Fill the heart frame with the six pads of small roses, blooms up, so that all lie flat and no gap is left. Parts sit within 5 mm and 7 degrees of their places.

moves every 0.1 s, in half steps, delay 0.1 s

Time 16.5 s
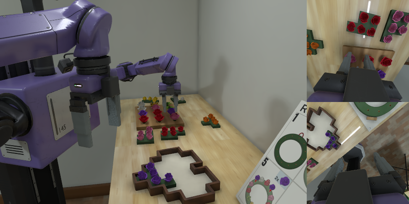C517 R468554362500600500460500408094e400514316 L514594503500600498400500493040e457559562

L474502660504442501500e401546509
L471502657503442503500e403508512
L466500658503442503500e403482512
L462498658503442503500e410476507
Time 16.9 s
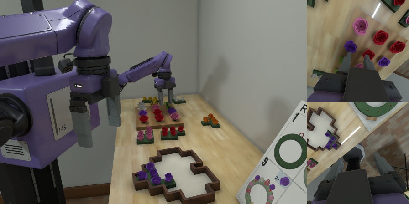C517 R468554362500600500460500408094e400514316 L509594531500600498409500458040e439571564

L458498659504442501500e419476501
L454498658504442501500
L452500657504442501500e441482496
L451502655504444501500
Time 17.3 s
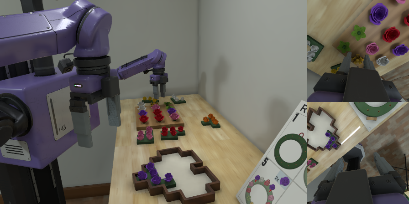C517 R468554362500600500460500408094e400514316 L502594559500600499430499429040e424568565

L450508650504444501500
L451514643502448500500
L459524622502456500500
L467526597502466500500
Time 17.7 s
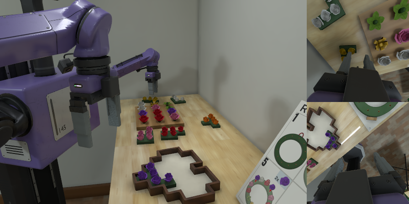C517 R468554362500600500460500408094e400514316 L494595586500600499458499409040e417567564

L477522562502476500500
L488512534502486500500
L494506515
hold
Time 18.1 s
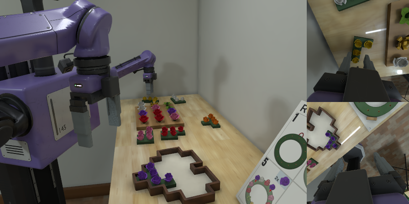C517 R468554362500600500460500408094e400514316 L489599599500600499474499404040e417569564

hold
hold
hold
L500512500e501514496
L498526501502498500496e501524494
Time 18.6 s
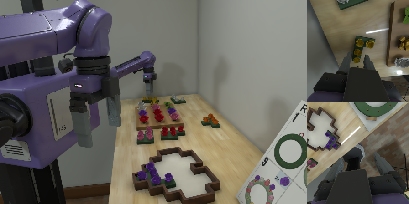C517 R468554362500600500460500408094e400514316 L489599600500600500474500403040e417569564

L498536501e499526494
L500536502500498500495
L500530502500500500497
L500524500500500500495
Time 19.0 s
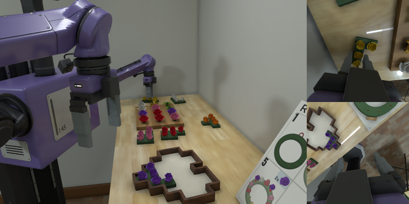C517 R468554362500600500460500408094e400514316 L489605600500600500475500403032e417573563

L500516500
L500508500
hold
hold
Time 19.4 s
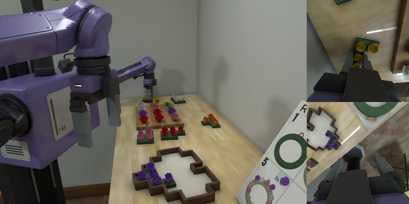C517 R468554362500600500460500408094e400514316 L489608601499600500475500403030e417574562

L500500500500500500495
hold
L500500500500500500495
hold
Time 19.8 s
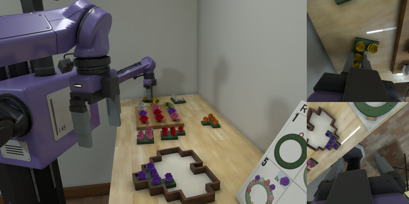C517 R468554362500600500460500408094e400514316 L488608601499600500475500403025e417574562

L500500500500500500495
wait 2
L500480498
L500456498499500498500
L500428500
L499416498
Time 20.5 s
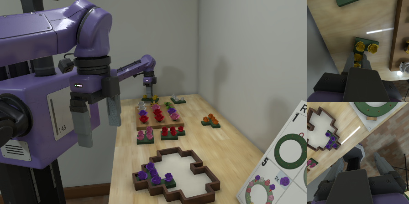C517 R469554362500600500460500408094e400514316 L489603601500600500475500403024e417573563

L501426488500504500500
L503448470500512502500
L508474440500524502500
L511490410500534500500
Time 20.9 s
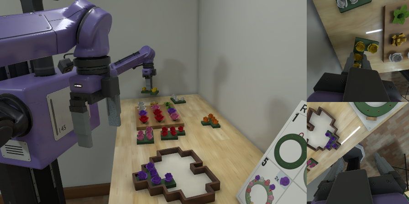C517 R468554362500600500460500408094e400514316 L489591597500600500471500404024e417565564

L514498382500544500500
L515498362498552500500
L517500352498556501500
L517500350498558501500
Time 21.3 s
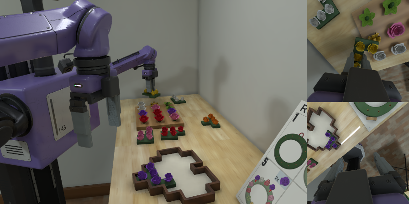C517 R468554362500600500460500408094e400514316 L491590576501600501446501416024e413563564

L517502350498558501500
L517500350498558500500e531500507
L517500350498558500500e549500510
L518500348498558500500
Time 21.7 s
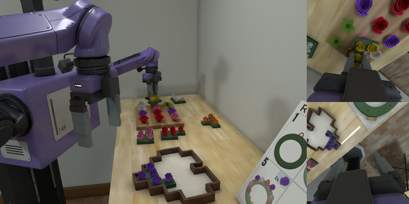C517 R468554362500600500460500408094e400514316 L495590549500600501419501441024e415562565

L518500348498558500500
L518500348498558500500
L518498348498558500500
L517500350498558500500
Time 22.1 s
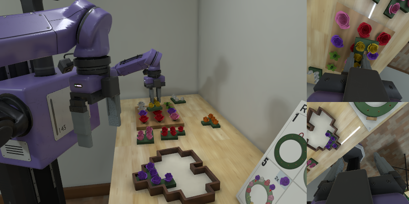C517 R468554362500600500460500408094e400514316 L498590522500600501404500473024e429560567

L517500350498558500500
L517500350498558500500
L518498348498558500500
L518498348498558500500
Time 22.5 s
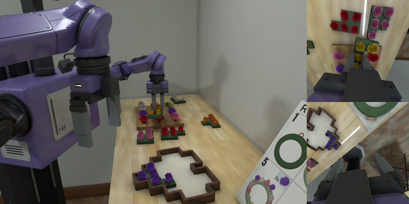C517 R468554362500600500460500408094e400514316 L501591495500600501400500509024e452554564

L520498348498558500500
L518498348498558500500
L518498348497558497500
L518498348497558497500
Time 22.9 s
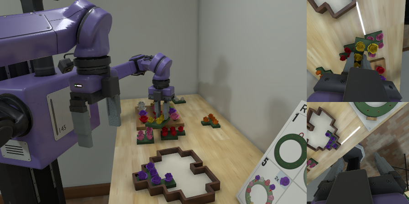C517 R469554362500600500460500408094e400514316 L504590468499600501410499544024e478545550

L518498348496558499500
L518500348498558500500e580488363
L520500348498558500500e567500360
L520500348497558497500e552510358
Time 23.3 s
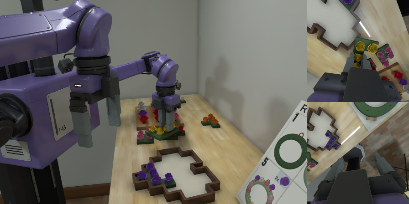C517 R468554362500600500460500408094e400514316 L507590441499600501432499573024e496540527

L519498352497556497500e537512361
L517498360497552497500e524516366
L514500382496544499500e512518388
L512502408496534499500e503514408
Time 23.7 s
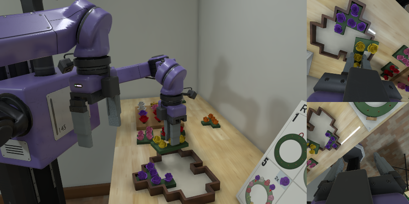C517 R468554362500600500460500408094e400514316 L510590415499600501460499592024e504542501

L508506442499522498500e500516447
L506514468499514498500e500512467
L503520486e501512488
L503526495e501514494
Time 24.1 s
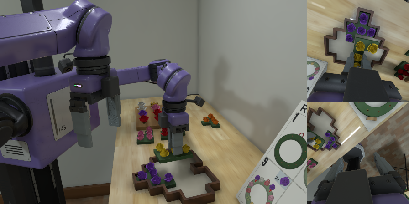C517 R468554361500600500460500408094e400514316 L511592405500600500473500596024e504544489

L500520498e501514502
L500512500
L500504500
hold
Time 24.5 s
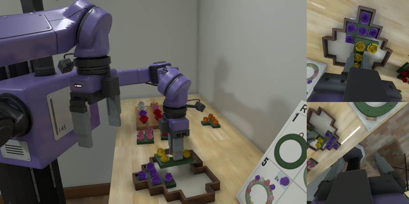C517 R468554362500600500460500408094e400514316 L511595405500600500473500596024e504547488

hold
L500510500
L501520502
L501526502
L500524502
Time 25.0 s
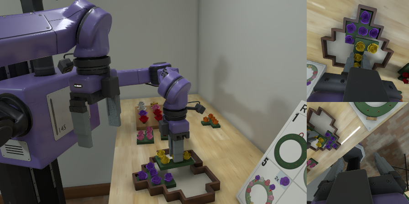C517 R468554362500600500460500408094e400514316 L511598405500600500473500596024e505547488

L500522500
L500520500
L500520500
L500518500
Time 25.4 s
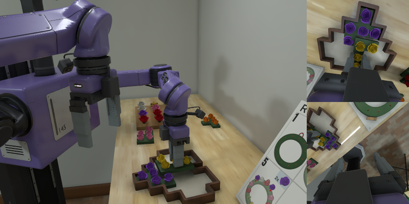C517 R468554362500600500460500408094e400514316 L511602405500600500473500596024e505550488

L500518500
L500518500e502520500
L500516500e500516500
L500514500e500512500
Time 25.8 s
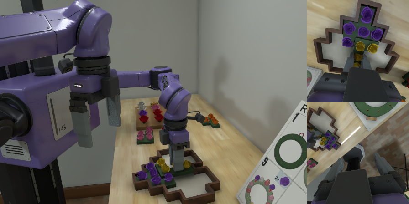C517 R468554362500600500460500408094e400514316 L511605405500600500473500596024e505552488

L498510500
L498508500
hold
hold
L500502500500500500513
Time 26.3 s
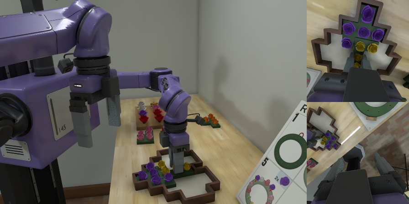C517 R468554362500600500460500408094e400514316 L511607405500600500473500596024e505553488

hold
hold
hold
L500496500
L500484500
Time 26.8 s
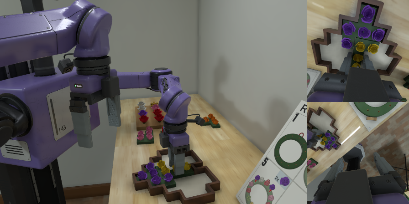C517 R468554362500600500460500408094e400514316 L511607405500600500473500596037e505553488

L501468504500498500500
L500450518500490500500
L499440539500478500509e499458537
L497444573500460500500e497460571
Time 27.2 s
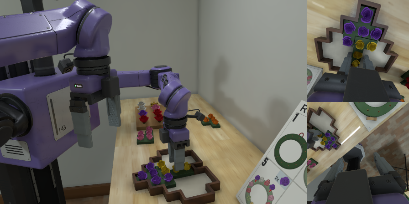C517 R469554361500600500460500408094e400514316 L511602406500600500472500596037e505550489

L497460606500442502511e491466605
L498480635501426502500e480472633
L497492651501416502509e466474644
L494500661501412502500e450484650
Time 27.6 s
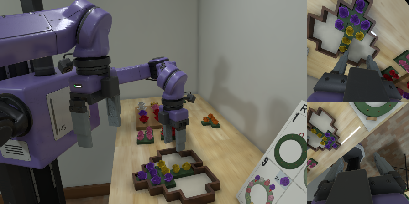C517 R468554361500600500460500408094e400514316 L511594422501600499443501582057e503543506

L494502661501410502510e436494647
L495508657501412502500
L495516649501418502500
L494524626501430502500
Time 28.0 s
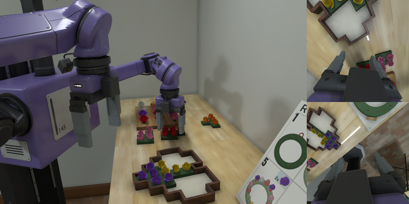C517 R468554362500600500460500408094e400514316 L511594451501600499408501540076e493542533

L495528598503444503500
L497524563504464501500
L500514535504480501500
L501506515502492500500
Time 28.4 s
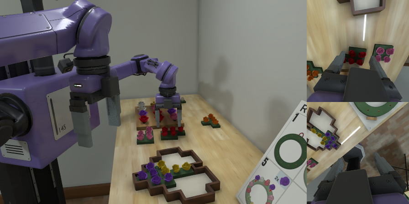C517 R468554362500600500460500408094e400514316 L510599470500600499400500504076e480545549

L501504506
hold
hold
hold
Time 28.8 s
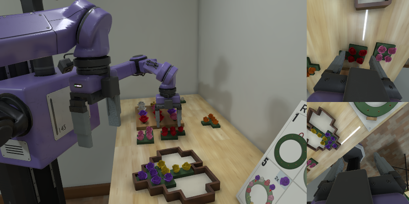C517 R468554362500600500460500408094e400514316 L510600472500600500400500500076e479546550

L500512498
L502526499500500500496
L502536499
L502534500500500500497
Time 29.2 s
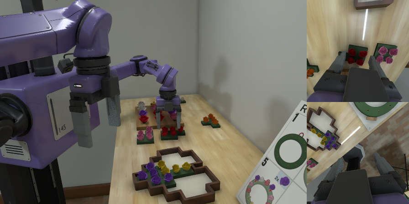C517 R468554362500600500460500408094e400514316 L510602472500600500400500500072e479546550

L500530500
L498522500500500498497
L498514500
L498508500
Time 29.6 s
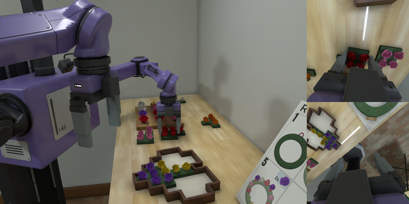C517 R468554362500600500460500408094e400514316 L510608472500600501400500500066e479548549

hold
hold
hold
L500500500498500500495
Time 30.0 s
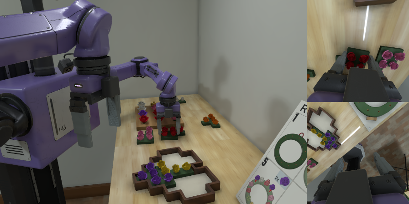C517 R468554362500600500460500408094e400514316 L510608472500600500400500500066e479548549

hold
L500500500500500500495
hold
L500500500500500500495
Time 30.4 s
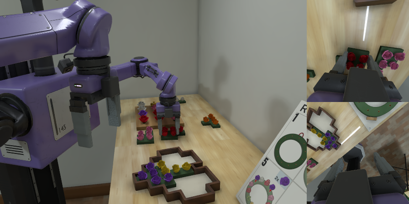C517 R468554362500600500460500408094e400514316 L510608472501600500400501500060e479548550

hold
L500500500500500500505
hold
hold
L500478500500500502500e500502500
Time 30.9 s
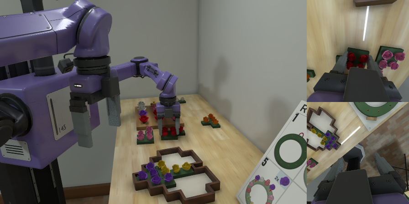C517 R468554362500600500460500408094e400514316 L510608472501600500400501500059e479548550

L500456500
L500430500
L500418500
L499426496502508500500
